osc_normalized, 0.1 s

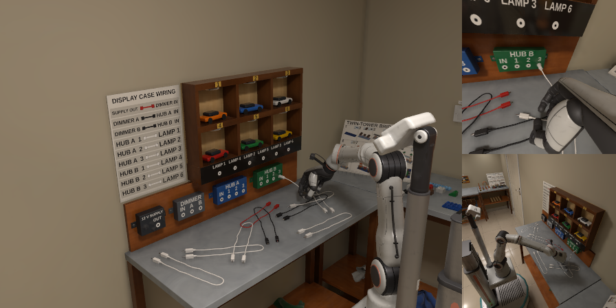R 632 -232 44, 15 43 -89, 85 -52 -11, 6, tips 24 47 154, 25 87 156, 9 62 105, -14 57 94, -30 55 84. Base. Camera -475 1135 835, 72 -62 -31, -66 -75 -4

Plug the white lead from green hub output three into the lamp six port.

[0.019, 0.008, -0.011, -0.002, -0.048, 0.059, 0.91, 0.000, 0.000, 0.000, 0.000, 0.000, 0.000, 0.000, 0.000, 0.000, 0.000, 0.000, 0.000, 0.000, 0.000, 0.000, 0.000, 0.000, 0.000]
